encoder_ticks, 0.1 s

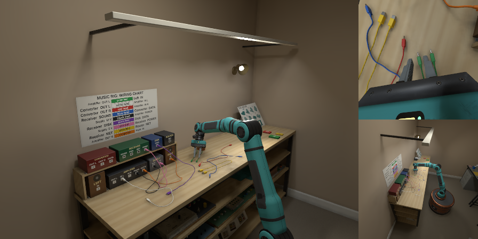R joints 30 21 87 21 96 42, 715 -282 47, -15 50 -85, 96 28 0, 27. Camera -100 1122 733, 55 -80 -24, -82 -57 -1
2388,2282,3033,2292,3142,2521,27

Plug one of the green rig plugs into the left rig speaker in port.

2387,2283,3035,2291,3141,2519,27
